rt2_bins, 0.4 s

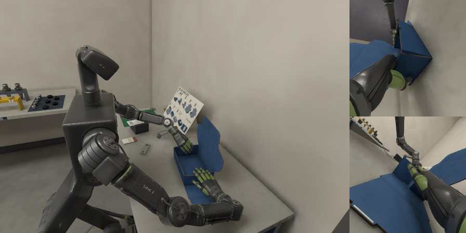R 483 -135 800, -5 64 -77, -19 75 63, 29, tips 56 104 74, 26 143 97, 4 153 101, -18 145 97, -40 122 86. L 511 143 834, 57 -19 -80, 8 98 -17, 3, tips 14 -41 121, 22 -58 125, 4 -60 125, -13 -63 121, -30 -66 109. Base. Camera 96 -727 1569, 30 84 -45, 95 -31 5

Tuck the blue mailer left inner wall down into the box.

0 128 128 128 128 128 128 181 128 128 128 128 127 129 128 128 128 128 128 128 128 128 127 128 128 127 127 128 127 255 128 125 126 127 129 127 128 128 128 128 128 128 128 128 128 128 128 128
